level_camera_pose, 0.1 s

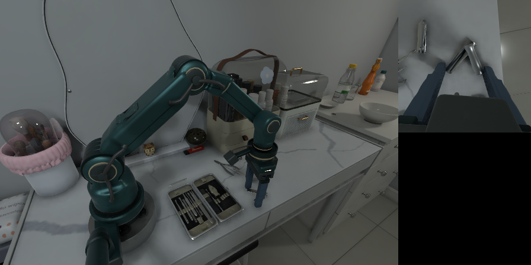R 155 417 349, 3 100 0, 18 0 -98, 55. Camera 1180, 0 52 85, 100 0 0
R539604337503600500518500402055

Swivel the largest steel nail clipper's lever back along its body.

R539604337503600501518500402049
